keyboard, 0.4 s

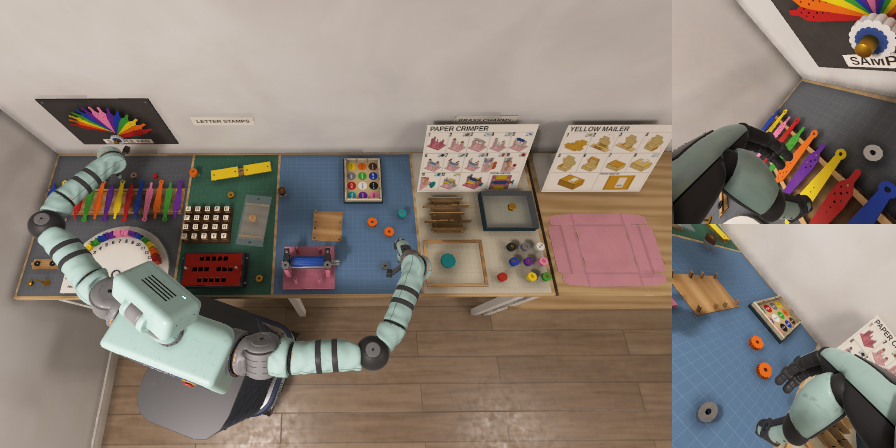R 228 1272 384, 0 100 0, -7 0 100, 40, tips 12 13 105, 20 66 106, 6 66 106. L -855 1272 687, 0 100 0, 99 0 -11, 40, tips 13 -13 105, 20 -66 106, 6 -66 106. Base. Camera 1420, 0 93 37, 100 0 0

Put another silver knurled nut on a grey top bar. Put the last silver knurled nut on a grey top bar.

B 15 56 -2.9
